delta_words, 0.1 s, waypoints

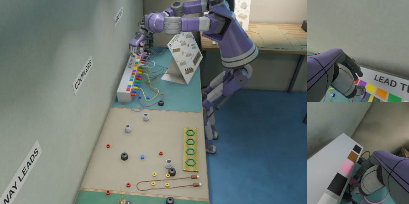R -46 914 1909, 0 100 0, 10 0 99, 7, tips 18 35 126, 21 60 126, 4 54 123, -10 40 66. L -122 789 1559, -1 100 0, 71 1 70, 20, tips 15 -29 125, 24 -64 126, 6 -64 126, -10 -40 66. Base. Camera 966, 0 60 80, 100 1 0

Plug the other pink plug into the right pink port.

R left 1 down 1 away 1 close 7t503511497i500491499m500494498r500501500 L right 1 tipaway 0t499500499i500500500m500499500r500500499 B500500500
